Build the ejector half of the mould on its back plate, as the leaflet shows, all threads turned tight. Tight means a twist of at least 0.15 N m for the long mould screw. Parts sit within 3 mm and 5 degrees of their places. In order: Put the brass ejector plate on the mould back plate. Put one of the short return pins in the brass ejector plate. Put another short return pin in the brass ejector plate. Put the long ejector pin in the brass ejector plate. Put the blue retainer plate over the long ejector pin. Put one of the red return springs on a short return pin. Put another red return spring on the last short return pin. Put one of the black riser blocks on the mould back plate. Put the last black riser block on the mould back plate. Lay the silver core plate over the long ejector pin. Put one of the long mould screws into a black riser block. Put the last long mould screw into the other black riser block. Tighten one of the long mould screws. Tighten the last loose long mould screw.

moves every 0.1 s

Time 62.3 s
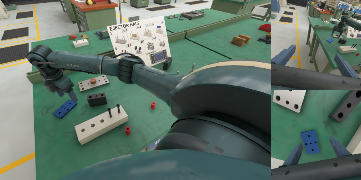C545 R423609343502600502590499456076e497563336 L391560208482532593598500519110e451596140 E454545

R476525494
R490526498500501501500
R497519500
R499510501500500501500
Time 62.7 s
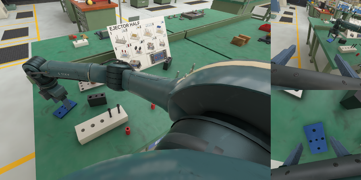C545 R416618341501600500589499455076e491564330 L391560208482532593598500519110e451596140 E454545

hold
hold
R500500500
hold
R500503499
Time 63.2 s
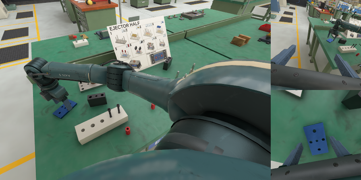C545 R416619341500600500589500455076e491565330 L391560208482532593598500519110e451596140 E454545

R501508497500499500500
R501511496
R501510498
R500508499500500500469
